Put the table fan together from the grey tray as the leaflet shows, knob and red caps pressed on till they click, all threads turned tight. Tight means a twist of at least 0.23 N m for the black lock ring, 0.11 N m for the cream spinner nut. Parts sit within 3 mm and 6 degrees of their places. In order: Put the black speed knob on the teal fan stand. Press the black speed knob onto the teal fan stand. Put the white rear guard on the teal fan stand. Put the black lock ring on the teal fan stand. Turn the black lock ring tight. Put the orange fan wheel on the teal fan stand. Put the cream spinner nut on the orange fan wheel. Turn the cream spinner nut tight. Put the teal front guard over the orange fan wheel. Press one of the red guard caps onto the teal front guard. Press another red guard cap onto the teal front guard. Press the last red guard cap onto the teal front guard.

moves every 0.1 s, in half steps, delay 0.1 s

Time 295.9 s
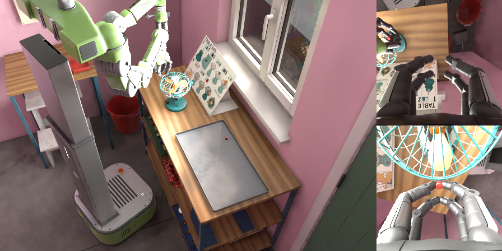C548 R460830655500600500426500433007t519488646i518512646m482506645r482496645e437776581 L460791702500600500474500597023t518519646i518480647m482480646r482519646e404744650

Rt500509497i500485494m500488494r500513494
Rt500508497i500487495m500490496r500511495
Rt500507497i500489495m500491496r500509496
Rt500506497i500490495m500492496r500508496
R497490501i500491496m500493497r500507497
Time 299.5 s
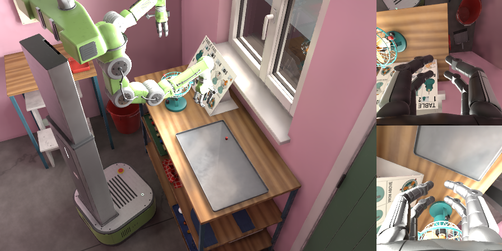C548 R521833594499600500430499429020t518482647i518518647m482518647r482482647e455778554 L460791702500600500474500597023t518519646i518480647m482480646r482519646e404744650

R572566426
R572566426499498497500
R570564429
R560554437
R550544447501498496500
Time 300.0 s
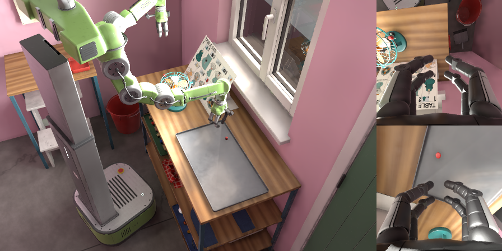C548 R542853573499600500431499428020t518482647i518518647m482518647r482482647e470778549 L460791702500600500474500597023t518519646i518480647m482480646r482519646e404744650

R535530463
R520518477
R508508488
hold
hold
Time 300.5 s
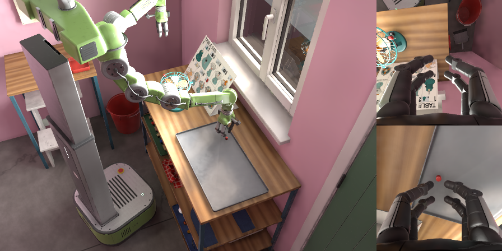C548 R548858567500600500432500427020t518482647i518518647m482518647r482482647e475777547 L460791702500600500474500597023t518519646i518480647m482480646r482519646e404744650

R497498501500500500500
hold
hold
hold
hold
R496496502
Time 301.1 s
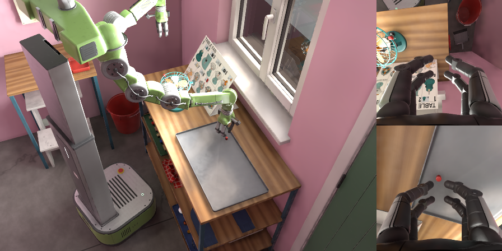C548 R548858567500600500432500427020t518482647i518518647m482518647r482482647e475777547 L460791702500600500474500597023t518519646i518480647m482480646r482519646e404744650

hold
hold
R496498499
hold
hold
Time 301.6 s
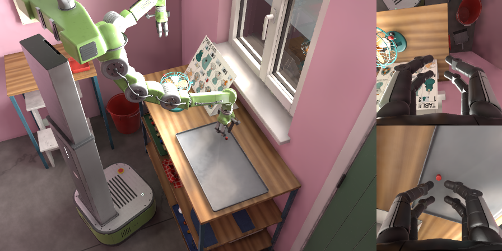C548 R548858567500600500432500427020t518482647i518518647m482518647r482482647e475777547 L460791702500600500474500597023t518519646i518480647m482480646r482519646e404744650

R500506500500512500500
R502518501500524500500
R500530500500524500500
R500538500500518500500
R498534499501510498500
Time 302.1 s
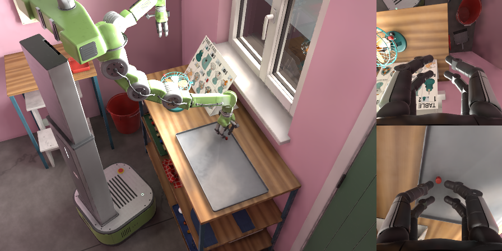C548 R548865567499600500421499439020t518482647i518518647m482518647r482482647e479776548 L460791702500600500474500597023t518519646i518480647m482480646r482519646e404744650

R498522499
R496510499
hold
hold
Rt500504500i500497500m500497500r500503500
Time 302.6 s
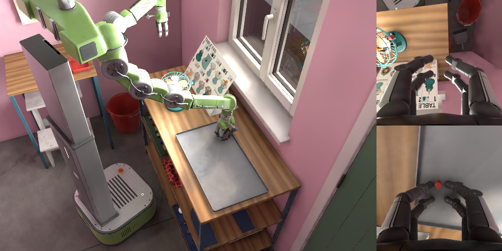C548 R549868567500600500420500440020t518482647i518518647m482518647r482482647e479776549 L460791702500600500474500597023t518519646i518480647m482480646r482519646e404744650

Rt500506500i500495500m500495500r500505500
hold
Rt500506500i500495500m500495500r500505500
Rt500501500i500499500m500495500r500505500
Rm500495500r500505500
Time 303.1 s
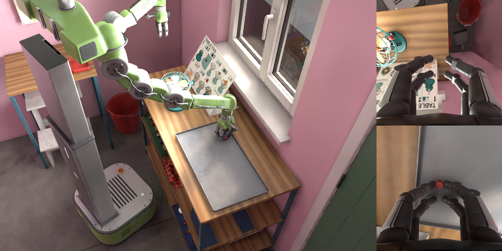C548 R549868568500600500420500440011t518488647i518515647m482512647r482488647e479776549 L460791702500600500474500597023t518519646i518480647m482480646r482519646e404744650

Rm500495500r500505500
Rm500495500r500505500
Rt500503499i500497499m500499499r500502499
Rt500507497i500491497m500494497r500506497
Rt500511496i500486494m500489494r500511494
